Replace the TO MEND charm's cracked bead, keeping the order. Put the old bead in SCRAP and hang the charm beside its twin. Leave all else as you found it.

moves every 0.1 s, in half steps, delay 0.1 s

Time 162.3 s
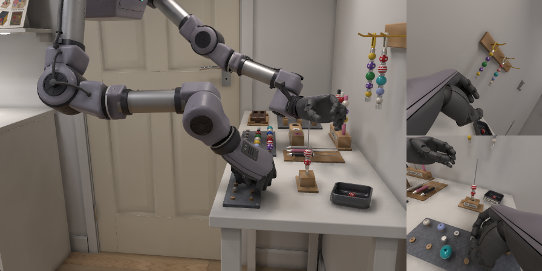C515 R526582446503590544597507479000t515536609i522555610m505544570r489540562l473538556e423527454 L573550475483519403407529522021t515471625i522435626m505435625r488435622l468435609e503505565

R500500500
R500498500
R500490500
R500478500
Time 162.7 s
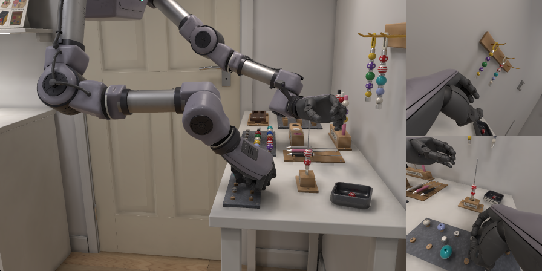C515 R526581446503590544597508479000t515536609i522555610m505544569r488541561l473539555e423527453 L573550475483519403407529522021t515471625i522435626m505435625r488435622l468435609e503505565

R504464500
R510456502500504500500
R520446503500506500500
R528440506502508499500
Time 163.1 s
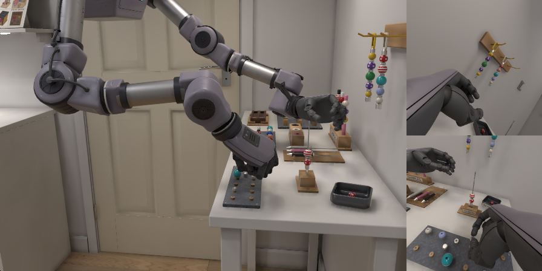C515 R528572446504590544597507477000t515536609i522555610m505544569r488541561l473539555e423526451 L573550475483519403407529522021t515471625i522435626m505435625r488435622l468435609e503505565

R535430507502512499500
R540422509500514500500
R543420509500514500500
R544420511500514500500
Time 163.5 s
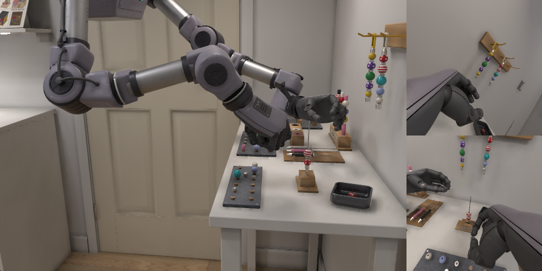C515 R536556448508590543594507467000t515536609i522555610m505544569r488541561l473539555e430527452 L573550475483519403407529522021t515471625i522435626m505435625r488435622l468435609e503505565

R545426508500512500500
R549440508500512500500
R553466507500508500500
R556490507
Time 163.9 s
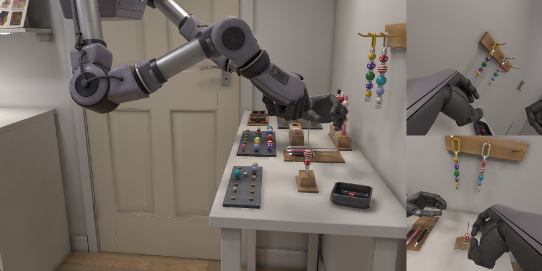C515 R546544449512590543591507460000t515536609i522555610m505544569r488541561l473539555e444528457 L573549475483519403407529522021t515471625i522435626m505435625r488435622l468435609e503505565

R550502506
R540508504
R528514501
R519514502
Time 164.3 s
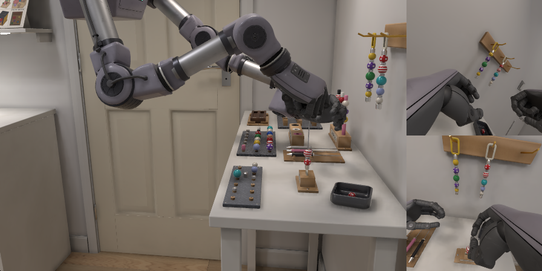C515 R556545450512590543591507460000t515536609i522555610m505544569r488541561l473539555e453527462 L573549475483519403407529522021t515471625i522435626m505435625r488435622l468435609e503505565

R510508502
hold
hold
hold
R498502501
